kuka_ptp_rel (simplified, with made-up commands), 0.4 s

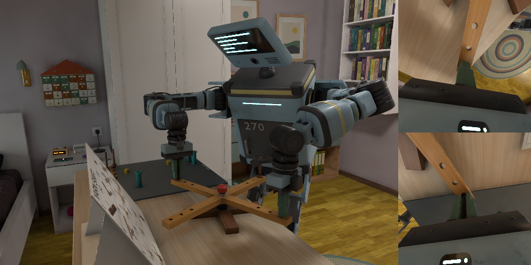R joints 115 41 -95 102 -92 85 2, 506 -192 86, 2 -1 -100, 86 -51 2, 9. L joints 128 33 -119 80 -73 71 -60, 586 237 80, 0 -1 -100, -98 19 0, 0. Torso joints 428. Base. Camera 1341 469 482, -81 -54 -22, -55 84 -3

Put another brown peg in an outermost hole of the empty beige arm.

R: PTP_REL {A1 -0.14, A2 0.02, A3 -0.05, A4 -0.03, A5 -0.14, A6 -0.17, A7 -0.03}
R: GRIP(29.9)
L: PTP_REL {A1 -0.14, A2 -0.01, A3 -0.03, A4 -0.02, A5 -0.13, A6 -0.20, A7 0.04}
L: GRIP(40.0)
